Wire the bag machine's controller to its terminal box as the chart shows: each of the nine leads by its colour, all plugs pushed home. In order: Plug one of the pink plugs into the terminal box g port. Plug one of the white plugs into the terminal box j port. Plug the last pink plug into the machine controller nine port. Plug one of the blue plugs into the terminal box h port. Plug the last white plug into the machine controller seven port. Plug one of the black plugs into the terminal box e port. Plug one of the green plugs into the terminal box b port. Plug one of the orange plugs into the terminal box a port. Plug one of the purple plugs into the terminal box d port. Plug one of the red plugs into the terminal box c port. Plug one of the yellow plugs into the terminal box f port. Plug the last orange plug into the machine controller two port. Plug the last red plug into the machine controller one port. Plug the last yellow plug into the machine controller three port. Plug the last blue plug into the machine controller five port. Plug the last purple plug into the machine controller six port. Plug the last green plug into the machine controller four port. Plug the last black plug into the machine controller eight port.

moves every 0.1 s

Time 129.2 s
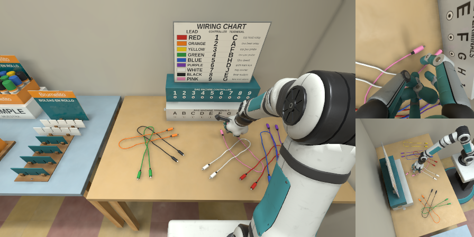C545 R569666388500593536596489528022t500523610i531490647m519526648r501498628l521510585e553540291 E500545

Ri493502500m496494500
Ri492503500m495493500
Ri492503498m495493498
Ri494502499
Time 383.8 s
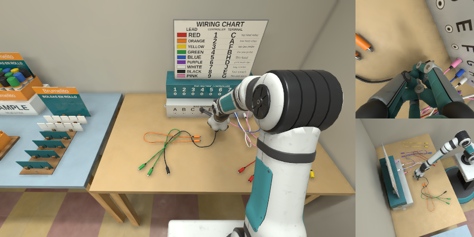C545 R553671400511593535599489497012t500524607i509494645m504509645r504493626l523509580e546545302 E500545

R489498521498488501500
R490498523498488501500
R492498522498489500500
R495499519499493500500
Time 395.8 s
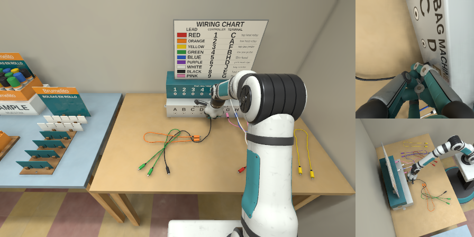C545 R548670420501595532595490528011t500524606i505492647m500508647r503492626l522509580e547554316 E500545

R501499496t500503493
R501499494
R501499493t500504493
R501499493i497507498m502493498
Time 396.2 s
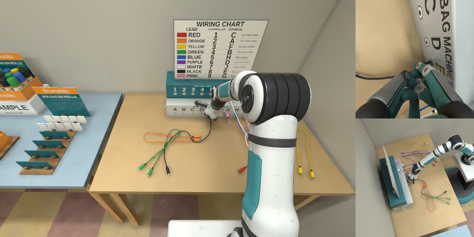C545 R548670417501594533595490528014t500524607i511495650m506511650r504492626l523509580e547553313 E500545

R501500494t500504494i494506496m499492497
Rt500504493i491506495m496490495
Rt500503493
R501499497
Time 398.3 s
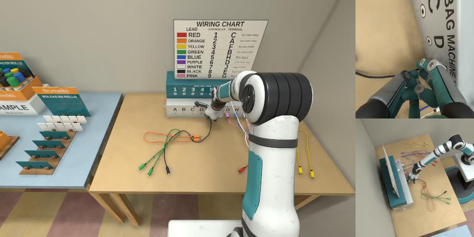C545 R548670416501595533595490528019t500524609i518494647m511516648r504492626l523509580e547552312 E500545

R501489492
R500480484499500501500i501500500
R497477472497501501500
R492479462495502500500t500504493
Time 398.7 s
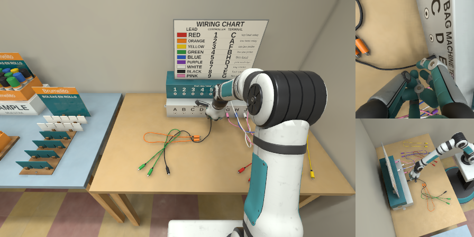C545 R548664409500595531596491528019t500524607i519494647m511516647r504492626l522509580e546547305 E500545

R479486459495503500500
R467494461496505500500
R461499465496506500500
R459500467496507500500
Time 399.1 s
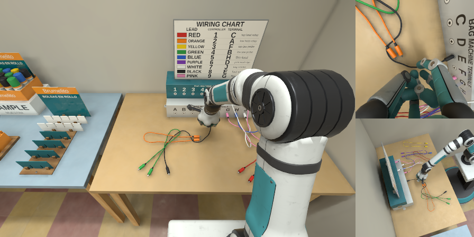C545 R535660393502597525597492522019t500524608i519494647m512516647r504492626l522509580e542541294 E500545

R458501468496507501500
R458501467497507501500
R458501467497507501500
R458501468497507501500
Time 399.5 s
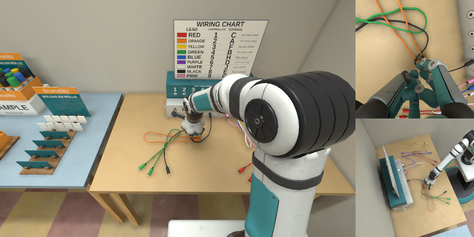C545 R516661379504598520599493511019t500524607i519494647m512516647r504492626l522509580e537539288 E500545

R459501468497507501500
R459501468496506502500
R458501468496506502500
R458501468497507502500
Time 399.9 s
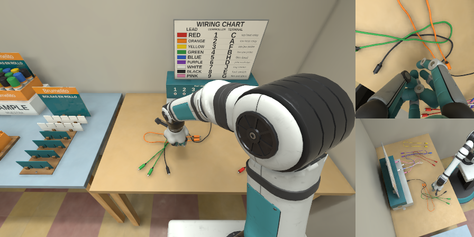C545 R497662365505599515600495501019t500524608i519494647m512516647r504492626l522509580e532538284 E500545

R459501468497507502500
R459501468497507502500
R459501468497507502500
R459501469497507502500
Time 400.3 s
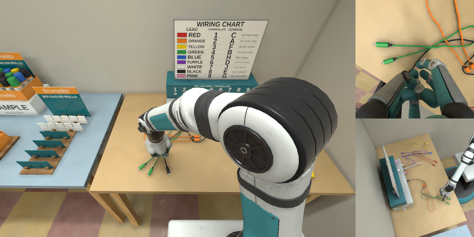C545 R479663351505599511599496490019t500524607i519494647m512516647r504492626l522509580e527538281 E500545

R463501472497506502500
R469501475497505501500
R477500482498504501500
R485500488498503502500
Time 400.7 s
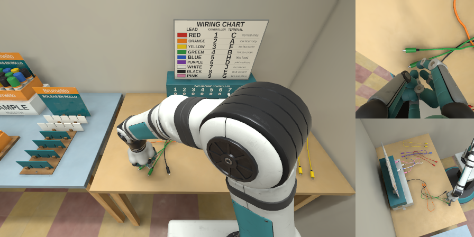C545 R464664341504600507598497482019t500524607i519494647m512516647r504492626l522509580e522540281 E500545

R493500493
hold
hold
hold
Ri494502500m496494500
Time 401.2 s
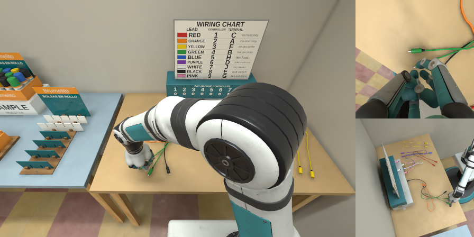C545 R462664339503600506598498481019t500524607i519494647m512516647r504492626l522509580e521540281 E500545

hold
Ri494502500
Ri495502499m498496499
hold
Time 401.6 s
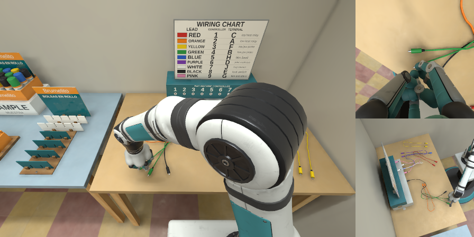C545 R462664339503600506598498481015t500524607i513496647m508511647r504492626l522509580e521540281 E500545

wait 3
Rt500503492
hold
hold
Rt500504493i506498500m504505500
Rt500504493
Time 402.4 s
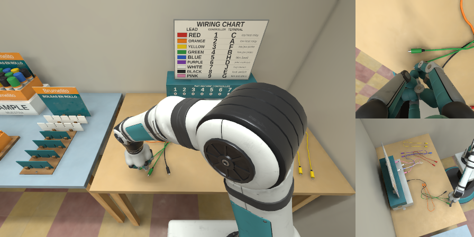C545 R462664339503600506598498481015t500524607i513496646m509512646r504492626l523509580e521540281 E500545

Rt500504493i506498500m504505500
Ri505499500m503504500
Rt500504492
hold
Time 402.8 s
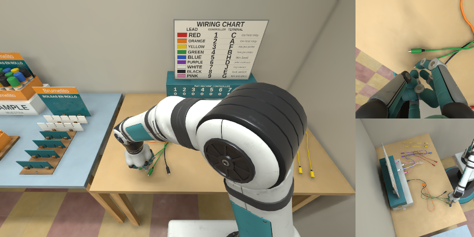C545 R462664339503600506598498481019t500524606i519494646m512516646r504493626l522509580e521540281 E500545

hold
Rt500504493
hold
Rt500504493
Rt500504493
Rt500504493
R500500500
R496506504501503499500
R491513508503506498500
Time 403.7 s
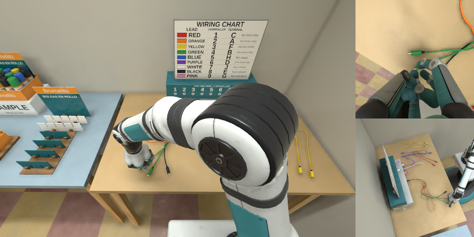C545 R461666340504600507598497478020t500524609i520494646m512517646r504492625l523509580e519540282 E500545

R488519510503507498500
R488520510503507499500
R493517506502505499500
R498513501501502500500
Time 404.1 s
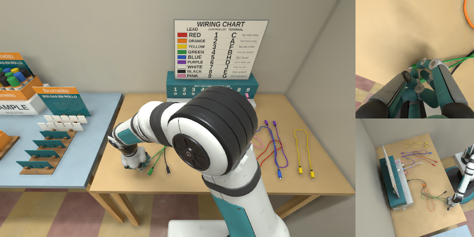C545 R457674344508599510595496470020t500524607i520494646m512517646r504492626l522509580e512545287 E500545

R501509499
R501506499
R501504499
R501503499i499500501
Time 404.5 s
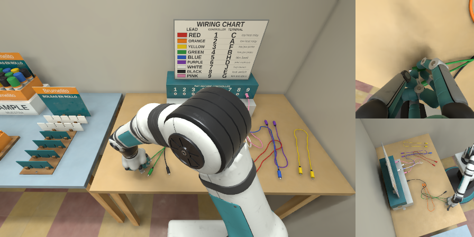C545 R457677344507599510595496470020t500524608i520493646m512517646r504492626l522509580e510546288 E500545

R501504499i499500501m500499501
R501504499i498501501m500498501
Rm501497501
Ri498503500m502496501
Ri498504499m503495500
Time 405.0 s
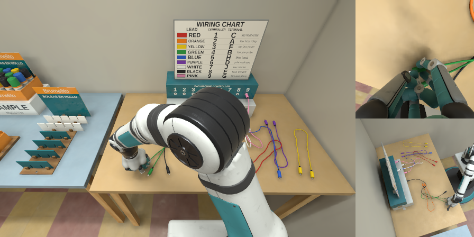C545 R456677344507599511595496470019t500524607i519493648m511517648r504493626l522509580e510547289 E500545

Ri498505498m504495499
R501503499i498505497m505494498
R501500499i499506497m506494498
R501497499m506494497
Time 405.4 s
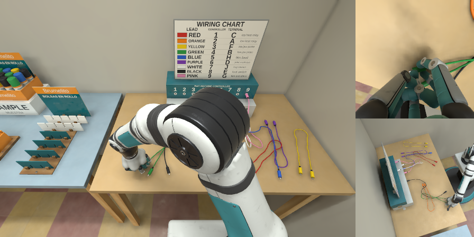C545 R456677344507599510595496470020t500524608i520493647m514517647r504492626l522509580e510547289 E500545

R502493498i498507497
R503490498i496508497m502494497
R504488497i495509497m498493497
R504488496i495510498m494492498
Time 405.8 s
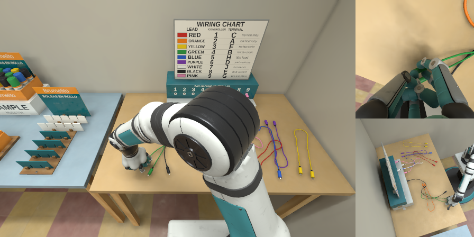C545 R458673343507599510595496470021t500524607i520494646m515518646r504493626l522509580e512545287 E500545

R503490497i494510498m494494499
R502493499
hold
R501499499
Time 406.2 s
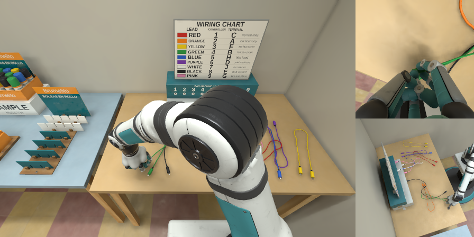C545 R458671343507599510595496470020t500524608i517496647m510520648r504492626l522509580e514544286 E500545

hold
R501499499
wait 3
R507497492500495500500
R514496485499490500500
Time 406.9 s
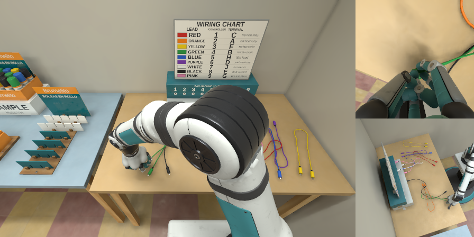C545 R459671341507599510596496473020t500524607i517496647m510520648r504493626l522509580e515543284 E500545

R521494479499484501500
R527494477499478501500
R531494479499475501500
R532495484498474500500
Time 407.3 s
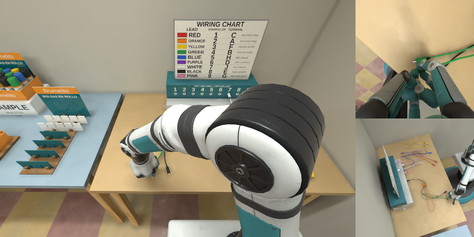C545 R469669333502599510600497503020t500524608i517496647m510520648r504492626l523509580e525538277 E500545

R534497490498474500500
R534498494498473500500
R535498497499473499500
R535498500499473499500
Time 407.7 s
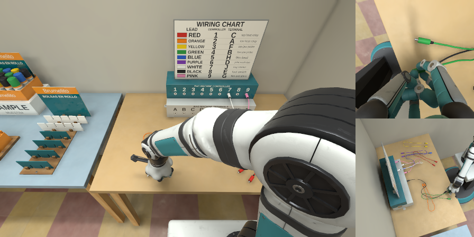C545 R484668329499600508590498543020t500524607i517496647m509520648r504493626l522509580e535535271 E500545

R534499504499472499500
R533500506499471499500
R531500509499471499500
R529499512499471499500
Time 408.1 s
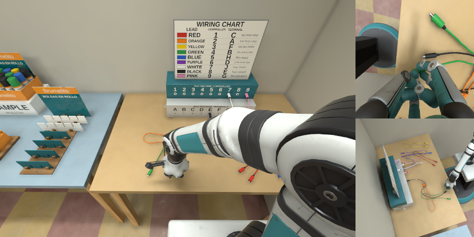C545 R498668332496600505564498577020t500524608i517496647m509520648r504492626l522509580e540534268 E500545

R527499515499470499500
R526500518500470499500
R523500520501470499500
R520499522501470499500
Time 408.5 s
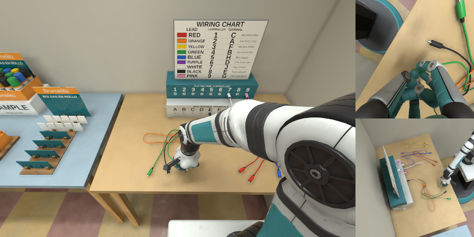C545 R508668338495600503530499595020t500524607i517496647m509520648r504493626l522509580e541534271 E500545

R518499524500470499500
R516500525500470499500
R514500526500470500500
R512500527500470500500
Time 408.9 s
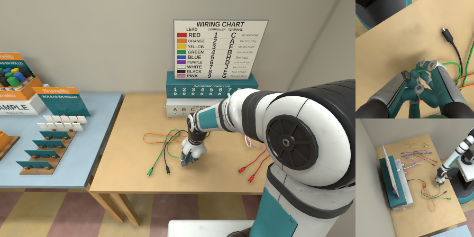C545 R516668350494600500479499598020t500524608i517496647m509520648r504492626l522509580e540536279 E500545

R509500529501470500500
R507500530501470500500
R505500530501471500500
R503501530501471499500
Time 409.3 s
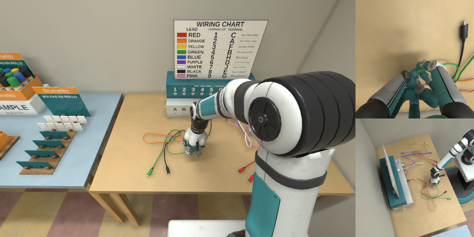C545 R519669364495600498438498578020t500524607i517496647m509520648r504493626l522509580e539539290 E500545

R501501531501471499500
R499501531500472500500
R497501531500472500500
R496501532501473500500
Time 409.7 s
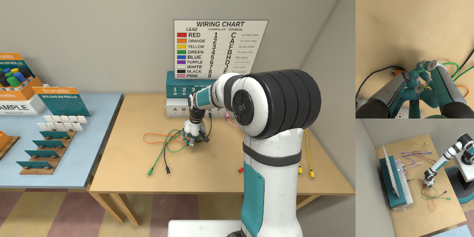C545 R518670378497600496411499545020t500524607i517496646m509520648r504493626l522509580e537545301 E500545

R494501533501474500500
R493501533500475500500
R493501534500476500500
R492502536501476501500
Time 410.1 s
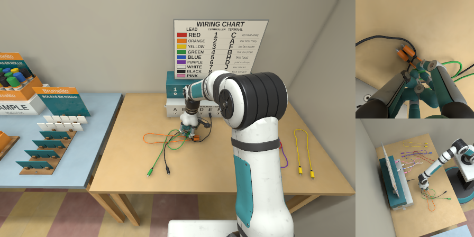C545 R515670393499600494400499507020t500524608i517496646m509520648r504492626l523509580e534553312 E500545

R492502537501478501500
R492502537501480500500
R493504536501483500500
R495507533501488500500
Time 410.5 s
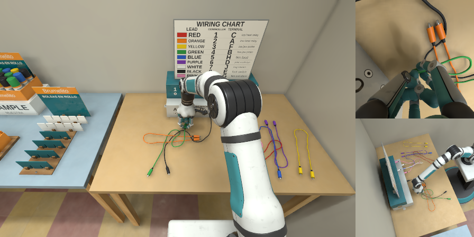C545 R511672410500600494403498476020t500524607i517496646m510520648r504493626l522509580e531564324 E500545

R498510521501493500500
R500512509
R501508501
Ri504497500m503496498l498497513
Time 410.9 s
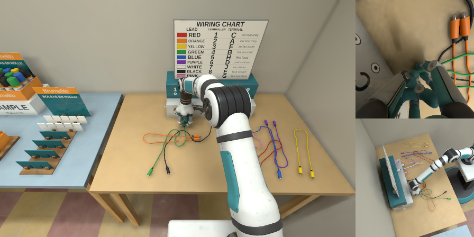C545 R511676416500600496405499470020t500524608i517496646m509520648r504492626l523509580e531570328 E500545

R501501500i506495500m506494498
Ri505494500m508493498l498495513
Ri505496500m507492497
Ri504497499m506496498
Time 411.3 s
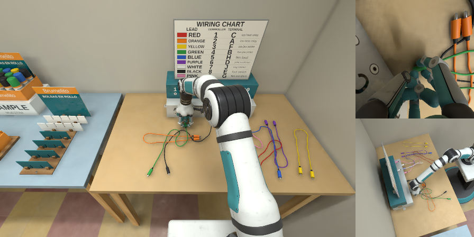C545 R511677416500600497405499470020t500524607i522489647m517514646r504493626l523509580e531570328 E500545

R501499500498500500500i502500499m504500499
Ri499504499m500506500
Ri495508500m496510501
Ri496509501m494510502
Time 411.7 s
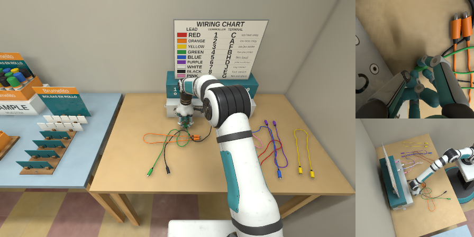C545 R511677416500600497405499470023t500524608i523490646m518518646r504492626l523509580e530570328 E500545

Ri496503500m496503502l498495513
Ri498498500m499497501
Ri500496500
hold
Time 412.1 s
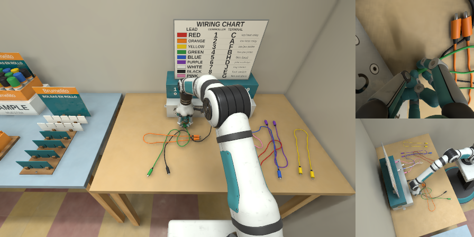C545 R511677416500600497405499470022t500523607i520492647m515520647r504492626l523508580e530570328 E500545

Rm500497499
hold
hold
R501486500m500499500
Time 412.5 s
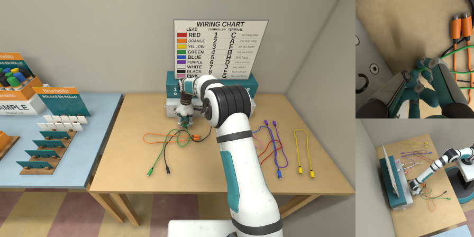C545 R511677416500600497405499470021t500523608i521491647m515518647r504492626l523508580e530570328 E500545

R501474500498503500500
R504473497497515501500l498496513
R506480495496528501500i501501500m500501500l498498513
R507487495496535501500i502501500
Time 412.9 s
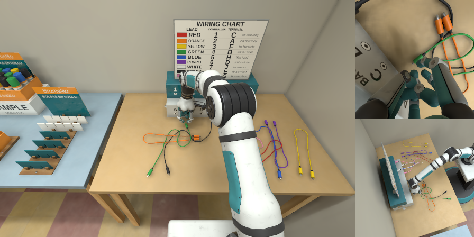C545 R512667415498600493400498492021t500524607i521491647m515518647r504492626l523509580e532567326 E500545

R507494494496538502500i502501500m499502500
R508498494496538503500
R508498493497538503500l497497512
R507499492497538503500
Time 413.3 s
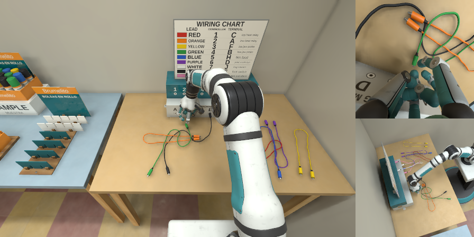C545 R514666413490599491412495548022t500524608i523492647m514520647r504493626l523509581e535565325 E500545

R506499492498538503500
R506499492498538504500
R506499491499539504500
R505499491500539504500
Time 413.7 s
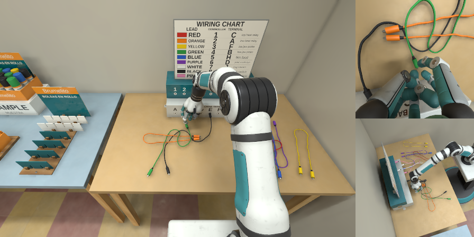C545 R516666410482598496448494585022t500524609i523492647m514520647r504492626l523509580e539559320 E500545

R504498491500538505500l498498513
R503498491500538505500
R503499491501538504500
R502499490502538503500
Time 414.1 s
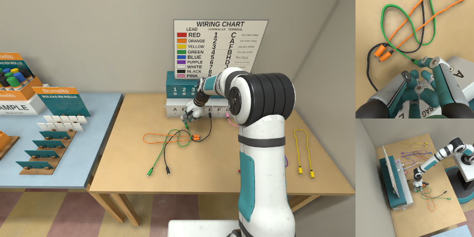C545 R517666406477597510512492599022t500524607i523492647m514520647r504493626l523509580e540552313 E500545

R501499491502538503500
R500499492503538503500
R500499492503537503500
R499498493503533502500
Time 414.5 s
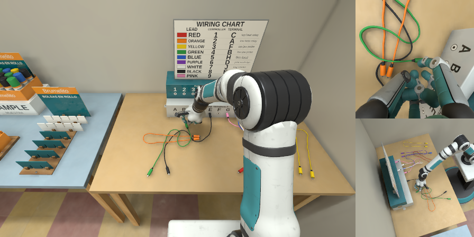C545 R517666404483595526564490576022t500524609i523492647m514520647r504492626l523509580e539547305 E500545

R499499494503530502500
R499499495503528501500
R500499495503527501500
R499499496503526501500
